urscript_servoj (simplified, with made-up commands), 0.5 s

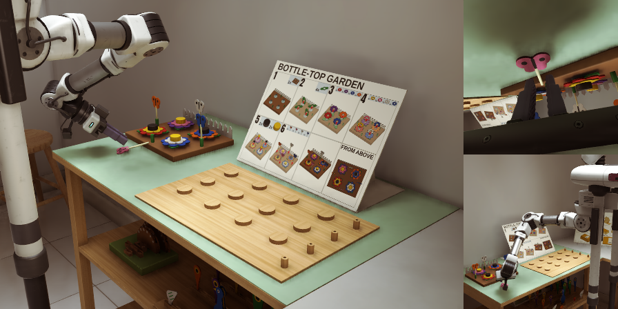R joints 3 87 -123 107 -130 104 152, 667 211 40, 60 -48 -64, 62 78 1, 16. Torso joints 678. Base. Camera -361 -993 601, 73 57 -37, 61 -79 0
servoj([0.0442, 1.5123, -2.1385, 1.8623, -2.2612, 1.8155, 2.6454])
rq_move(219)
set_torso([0.678])
set_base([0.000, 0.000, 0.0000])

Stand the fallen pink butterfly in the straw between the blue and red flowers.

servoj([0.0769, 1.4994, -2.1775, 1.8304, -2.2979, 1.7643, 2.6302])
rq_move(210)
set_base([0.000, 0.000, -0.0001])
